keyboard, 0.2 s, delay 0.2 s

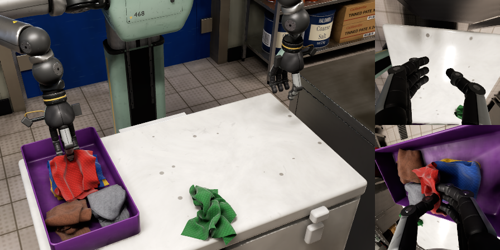R -319 824 958, 18 91 -37, -39 41 83, 0, tips 0 -5 143, 23 4 145, 0 13 148, -23 5 145. L 303 788 1218, 1 100 0, 42 0 -91, 35, tips 0 27 145, 23 -26 146, 0 -26 147, -23 -26 147. Base. Camera 1780, 0 60 80, 100 0 0

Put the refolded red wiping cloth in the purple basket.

R> a4 f9 w10 x1
